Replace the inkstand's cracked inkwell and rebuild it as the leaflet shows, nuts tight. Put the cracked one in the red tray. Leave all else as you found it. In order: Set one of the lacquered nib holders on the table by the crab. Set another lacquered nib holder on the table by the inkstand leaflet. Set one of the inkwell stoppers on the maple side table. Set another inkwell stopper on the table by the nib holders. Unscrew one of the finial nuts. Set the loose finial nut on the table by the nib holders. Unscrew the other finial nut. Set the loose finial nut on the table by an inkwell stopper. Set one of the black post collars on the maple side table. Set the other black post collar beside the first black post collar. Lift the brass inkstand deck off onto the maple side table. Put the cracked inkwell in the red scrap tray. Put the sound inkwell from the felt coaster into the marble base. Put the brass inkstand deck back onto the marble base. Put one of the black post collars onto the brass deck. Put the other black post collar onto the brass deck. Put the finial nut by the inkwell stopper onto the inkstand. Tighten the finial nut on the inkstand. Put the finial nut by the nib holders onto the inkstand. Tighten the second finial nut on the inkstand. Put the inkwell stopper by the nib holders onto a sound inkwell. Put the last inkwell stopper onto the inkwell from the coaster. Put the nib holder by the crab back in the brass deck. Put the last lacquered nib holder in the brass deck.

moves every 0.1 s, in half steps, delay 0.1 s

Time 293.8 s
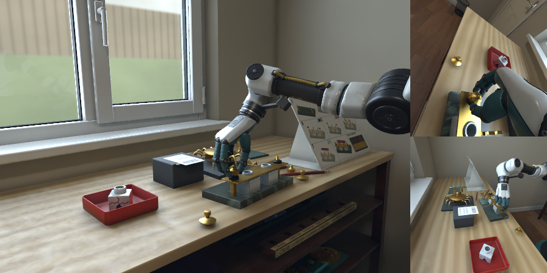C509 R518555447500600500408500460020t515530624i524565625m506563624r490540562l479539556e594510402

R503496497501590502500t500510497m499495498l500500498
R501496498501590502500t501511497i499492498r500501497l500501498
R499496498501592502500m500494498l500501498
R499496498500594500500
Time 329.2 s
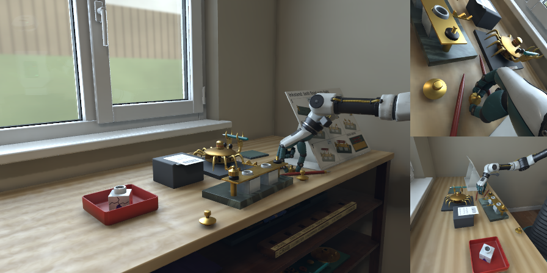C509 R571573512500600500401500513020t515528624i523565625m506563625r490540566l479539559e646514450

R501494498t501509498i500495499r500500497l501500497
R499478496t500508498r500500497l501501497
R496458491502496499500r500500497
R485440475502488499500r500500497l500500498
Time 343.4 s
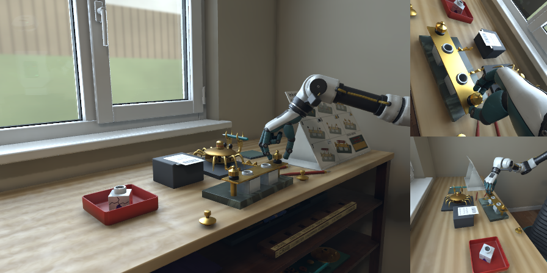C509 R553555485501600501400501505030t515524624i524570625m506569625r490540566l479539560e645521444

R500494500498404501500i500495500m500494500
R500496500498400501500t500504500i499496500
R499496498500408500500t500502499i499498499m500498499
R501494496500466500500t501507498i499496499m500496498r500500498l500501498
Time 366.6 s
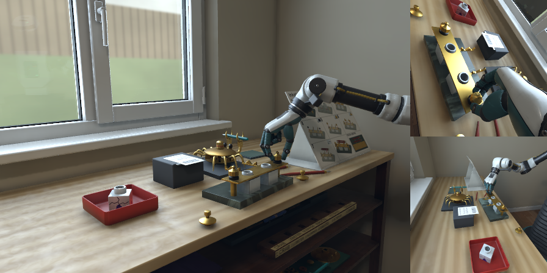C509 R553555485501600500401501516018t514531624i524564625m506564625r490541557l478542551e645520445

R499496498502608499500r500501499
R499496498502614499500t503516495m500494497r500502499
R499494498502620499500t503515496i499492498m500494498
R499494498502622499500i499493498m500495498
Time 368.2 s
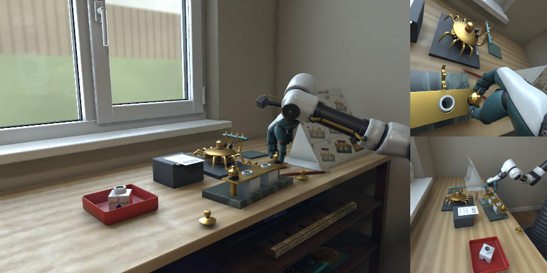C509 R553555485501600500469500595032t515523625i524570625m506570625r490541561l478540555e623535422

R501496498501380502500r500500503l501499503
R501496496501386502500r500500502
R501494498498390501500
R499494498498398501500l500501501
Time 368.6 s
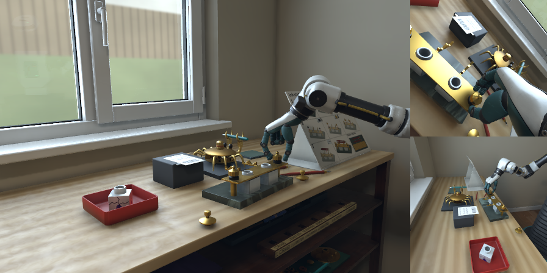C509 R553555485501600501410500544031t515524625i524570625m506570625r490540565l479538558e643528437

R500494500499400502500t500506499i500495500m500496500
R500496500499404502500
R501494502498404501500t500506500i500495500m500495500
R500494500498402501500i500496500m500495500
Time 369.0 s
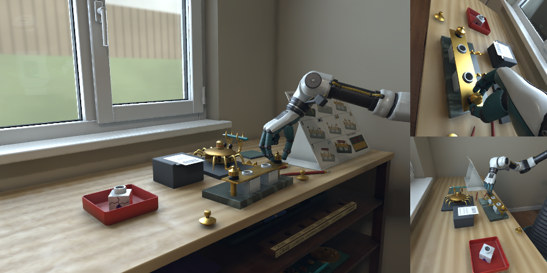C509 R553556485500600501403501477022t515529624i524566625m506567625r490540566l479539559e642518447

R499496498500400500500t500504499i499497499m500498499
R501496498500446500500t501513496i499493498m500496498r500500497l500500498
R501494498500522500500t502520492i498489496m500493496
R503494497500580500500t501521492i499491497m500493497r500500497l501500497
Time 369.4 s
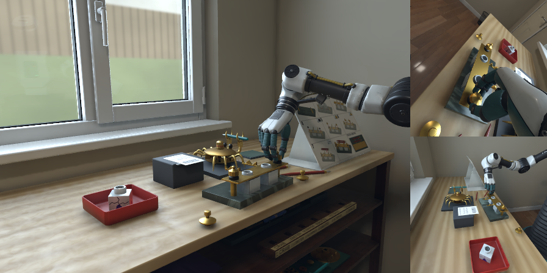C509 R553556485500600500424500435019t516530624i524564625m506563624r490540564l479539558e625513448

R503494495501596502500t501521493i498488497m500491497r500500497
R501494496501596502500r500500497l501501498
R499494496501596502500t504520493r500500497l500501498
R499494498501598502500t506520493i498489496m499489496r500500497l500500498
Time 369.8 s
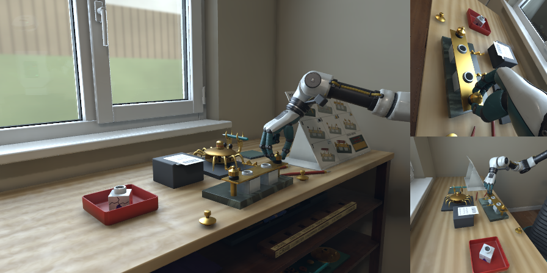C509 R553556485500600500400500492017t512531624i524563626m506564625r490540561l479540555e642518447

R499494498500602500500t507519493i498490496m499490496l500500498
R499494498500604500500t508518494i498492497m499491496r500501498l500501498
R499494498500586500500r500501498l500501498
R501496496500472500500t510519494i498490497m500493497
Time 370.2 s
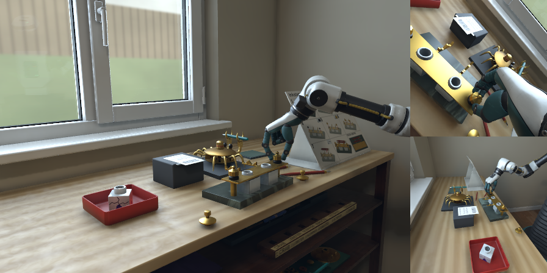C509 R553556485500600500418500557016t510531623i524563625m506562624r490541558l479541552e644527438

Rr499501499l500501499
hold
hold
Rt502519494i498488496m500494498r500502499
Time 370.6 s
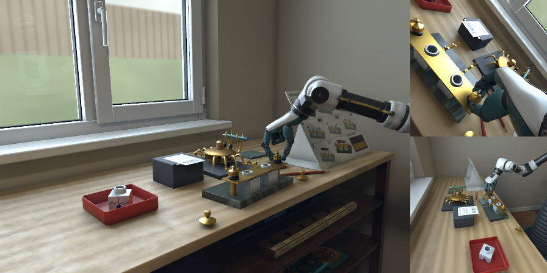C509 R554555485500600500408500539017t517531624i524565626m505562624r490542557l478542551e645525441

R498496492500504500500t502525491i498485495m500492497
R498496494500518500500t503526490i498484495m500491497
R498498494500534500500m500491496
R498498494500548500500
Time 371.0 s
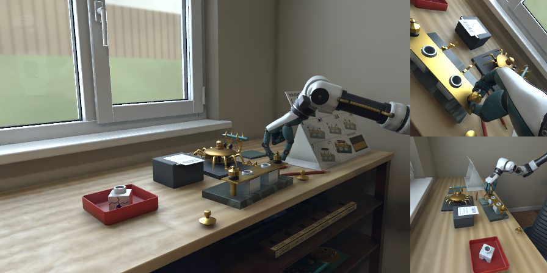C509 R554555485500600500411500546016t516531624i525564625m505562624r490543556l478542551e645526440

R498498494500554500500m500490496
R499498496500558500500
R499498496499556498500t508524491i497487496m500490496
R499496498499554498500t510522492i496488496
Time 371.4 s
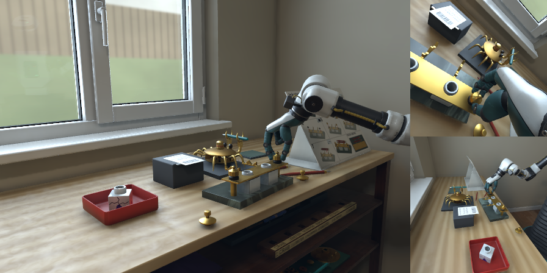C509 R553555485500600500433499574015t511532624i525562625m505563625r490543556l478542551e639532432

R501496498500546500500t512521493i496489496m500491496
R501498498500528500500t513519493i497490496m501491496
Rm501493497
hold
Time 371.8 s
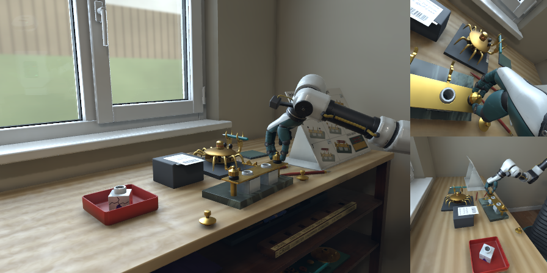C509 R553555485500600500454500589016t511532623i524563625m506562624r490543556l478542551e632535426

Rt513522492i497487496m499492497
R499496496500502500500t513526489i496485494m499490495
R499496496500512500500t514528488i496483494m499489495
R499496496500526500500t514529488
R497496497498534501500
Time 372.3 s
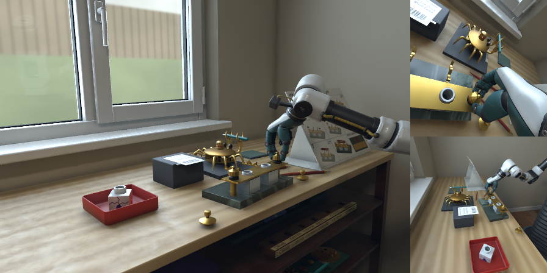C509 R554556485500600500456499590015t511532623i524564625m506562624r490543556l478542551e631535426

R497496497498536499500
R497496495499526498500t516528488
R497496497500514500500
Rt517527489m500492497
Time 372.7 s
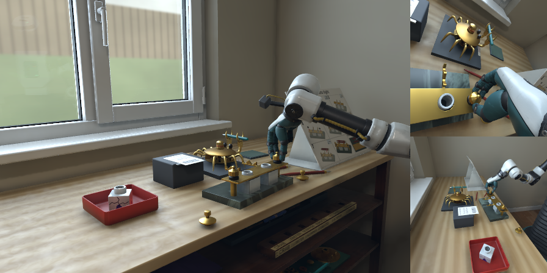C509 R554555485500600500475500597015t510532623i524564625m505561624r490543556l478542551e625535422

R495496495t516526489m500495498
Rt515525490m500498500
R498498499500500500500
hold
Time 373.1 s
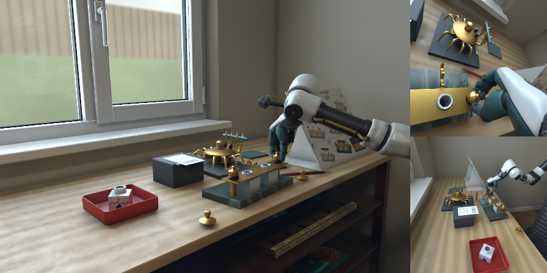C509 R554555485500600500477500597013t513533623i523565626m505558623r490543556l478542551e625535422

hold
Rt514524490m500499499
hold
R495496497t508512496i499491497
Rt499500500i500500501m500500501
Rt500498500i500502500m500502501
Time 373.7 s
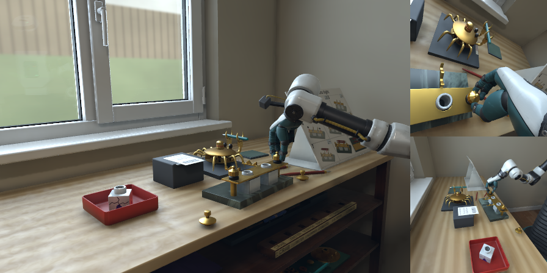C509 R555555485500600500477500597014t513532624i524565626m505557623r490543556l478542551e625535423

Rt501496500i499504500m500504500
Rt503492500i500508499m500510500r500499502l500499501
Rt503492500i500505499m501513501r500500504l500500503
R501498498t502495501i500501500m501510502r500499504l500499503
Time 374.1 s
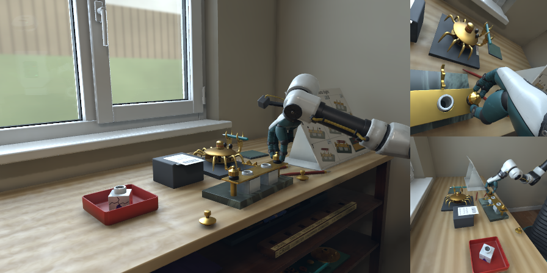C509 R554555485500600500477500597028t514525624i523571626m505565623r490543557l478541552e625535423

Rt501499500i500499500m501504501r500497504l501498506
R501486496t500505500i500495500m500497501r500498507l501498506
R497464495
R506454498500496500500i500496500m500496500r500500503
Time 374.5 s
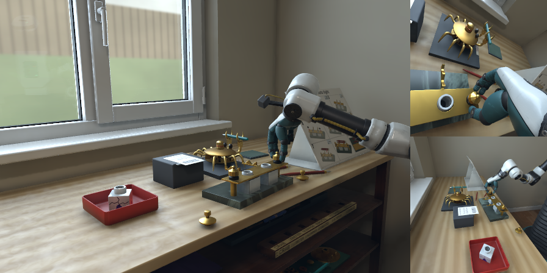C509 R554554485500600500477500597029t515525624i523569625m506570625r490540564l479539559e625535423

R531466506500490500500t501507499i500497499m500497499
R562492517500482500500t500501500i500499500m500499500
R588512527500474500500t501508498i500495499m500496499r500500499l500500499
R589528524500470500500t500498500i500501500m500500501r500500501l501500500
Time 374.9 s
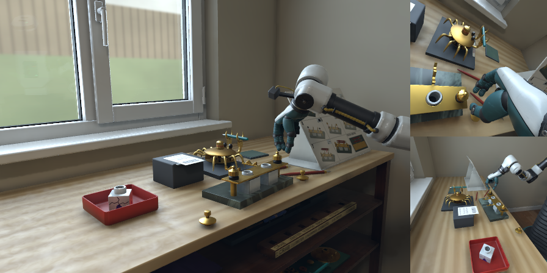C509 R561550487500600500469500595021t515530624i523565625m506566625r490540566l479539560e632533428

R571542517498472501500t499497501l501500500
R541540508498480501500i500503501r500500501
R517522502t500498501
hold
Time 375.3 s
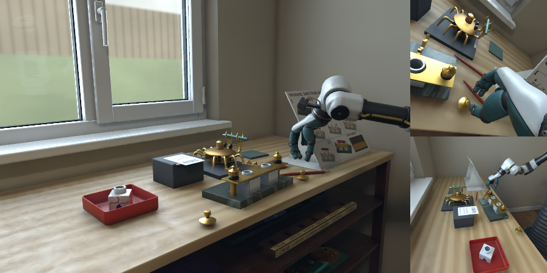C509 R574558491500600500453501588024t515528624i523566625m506566626r490540567l479539559e659524440

R499496498
hold
hold
hold
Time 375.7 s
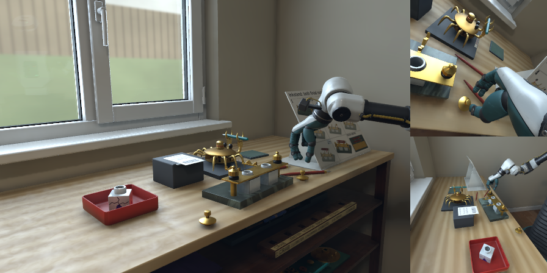C509 R574558491500600500453500588024t515527625i523567626m506566626r490540567l479539559e660523440

hold
hold
R500498500
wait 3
R501520498
